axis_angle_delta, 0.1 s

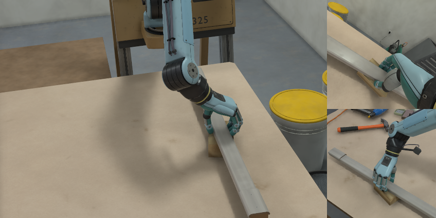R 833 -14 61, -8 1 -100, 0 100 1, 39, tips 15 18 125, 21 72 125, 4 72 125, -13 71 122, -28 67 109. Camera 2052 -356 906, -84 13 -52, 18 98 -6

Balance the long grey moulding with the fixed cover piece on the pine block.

position: 0.0 -0.1 -0.1; rotation: -0.54 -0.24 -0.81 0.1; gripper: 4.1; thumb: 0.0 0.0 -0.1; index: 0.0 0.2 0.0; middle: 0.0 0.2 0.0; ring: 0.0 0.2 0.0; little: 0.0 0.3 0.0
